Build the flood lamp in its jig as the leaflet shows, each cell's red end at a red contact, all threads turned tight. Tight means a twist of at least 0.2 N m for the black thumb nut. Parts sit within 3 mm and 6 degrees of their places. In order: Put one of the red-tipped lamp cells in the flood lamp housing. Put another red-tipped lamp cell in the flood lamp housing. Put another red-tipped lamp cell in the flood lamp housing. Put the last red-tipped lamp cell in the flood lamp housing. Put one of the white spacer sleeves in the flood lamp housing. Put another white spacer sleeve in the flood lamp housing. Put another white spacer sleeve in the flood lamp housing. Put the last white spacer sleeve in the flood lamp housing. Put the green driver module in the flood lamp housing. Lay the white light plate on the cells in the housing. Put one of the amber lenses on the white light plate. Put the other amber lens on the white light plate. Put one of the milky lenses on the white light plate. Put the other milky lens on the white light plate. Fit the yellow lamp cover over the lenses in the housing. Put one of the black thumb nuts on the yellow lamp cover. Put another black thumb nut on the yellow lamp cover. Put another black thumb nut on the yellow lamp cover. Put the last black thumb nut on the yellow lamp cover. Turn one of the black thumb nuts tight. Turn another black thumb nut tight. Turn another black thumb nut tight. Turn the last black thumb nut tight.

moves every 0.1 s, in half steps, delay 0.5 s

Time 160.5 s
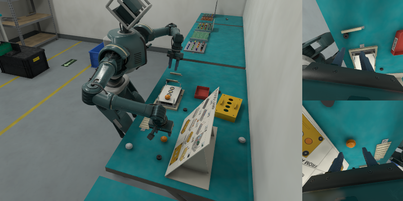C534 R521692454515590541406500535058e441627447 L546674607489599488572500430044e544627688

L515494566507512494500
L510496545505508495500
L506498525
L504500516502502498500
hold
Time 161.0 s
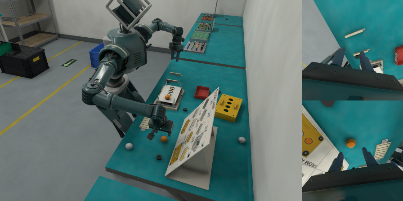C534 R521691454515590541406500535058e441627447 L552671639496600496560499420044e517623705

hold
hold
hold
hold
R502500500
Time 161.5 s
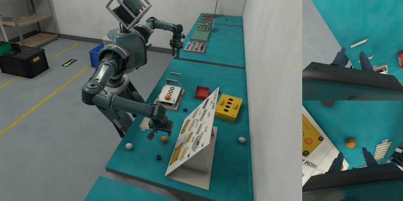C534 R521691454515590541406500535058e441627447 L554670650500600500554500416044e507622708

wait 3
R502510502
R505524503
R505538505
R506544509
R506542509
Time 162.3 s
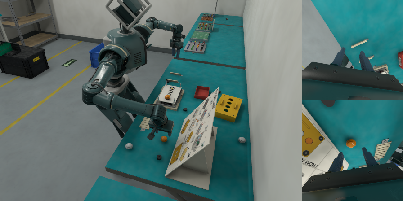C534 R522691453515590541406500535058e441627447 L554671650500600500554500416044e507622708

R503532505
R500522502
R500512502
hold
R500502500
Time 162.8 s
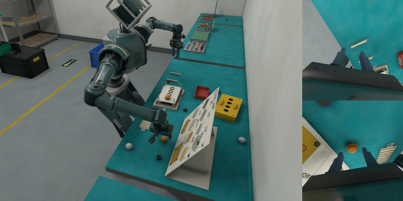C534 R523700455515590541406500535058e444628447 L554671650500600500554500416044e507622708

R500500500500500500460
R500500500500500500460
R502500500500500500460
R500500500500500500460
R500500500500500500464
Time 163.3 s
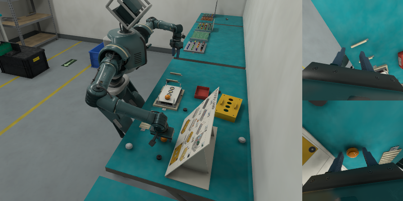C534 R523704456515590541406500535058e445629447 L554671650500600500554500416044e507622708

hold
hold
hold
R500488498
R500474500
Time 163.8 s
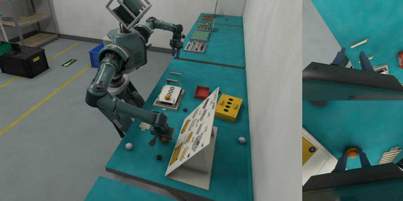C534 R523704456515590541406500535035e445629447 L554671650500600500554500416044e507622708

R499456504
R500446516500498500500
R504440544
R511446573
R516454599
R520466614e521492495
R522474622e534490496 Le502506500
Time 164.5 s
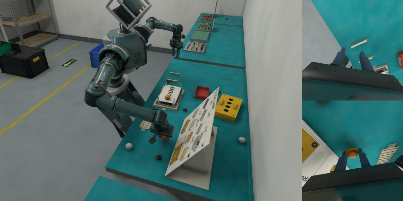C534 R523699456515590541406500535034e444628447 L554671650500600500554500416044e507622708

R522478624 L500500500
R522484624500498500500
R523486626
R522488624
R523490626e594494509
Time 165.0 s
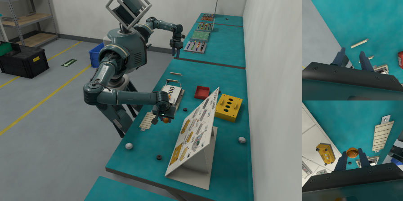C534 R526686476515590540406500534034e444626447 L554670650500600500554500416044e507622708

R523492626502500500500e605490521
R522494624e612492532
R523496626e617498543
R523498626e618496557
R523504626e617498572
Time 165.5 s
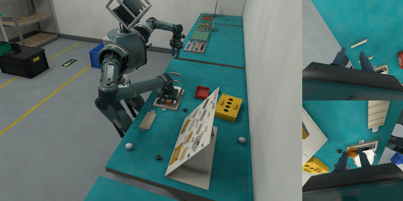C534 R532681510514590540406500533034e461625447 L554670650500600500554500416044e507623708

R524512622502498500500e606504576
R520522604
R515530585
R511534555
R507534529
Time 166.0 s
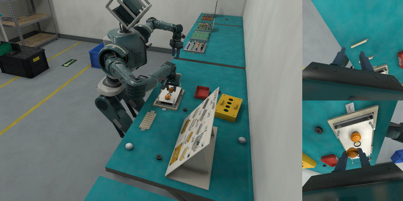C534 R538680543514590541406500533034e492624457 L554670650500600500554500416044e507623708

R505526511
R502514502
hold
R500502498
hold
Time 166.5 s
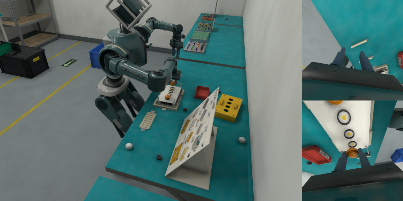C534 R543686569514590541405500532034e513627475 L554670650500600500554500416044e507623708

R500500500
hold
hold
hold
R498504502
R497510505
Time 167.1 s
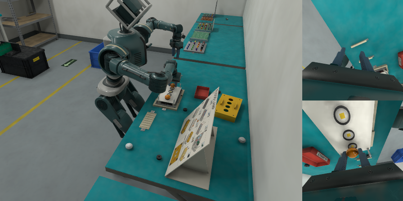C534 R543690570514590542405500532034e514629476 L554670650500600500554500416044e507623708

R497514503
R498514500
R500512500
R500508500
R500504500
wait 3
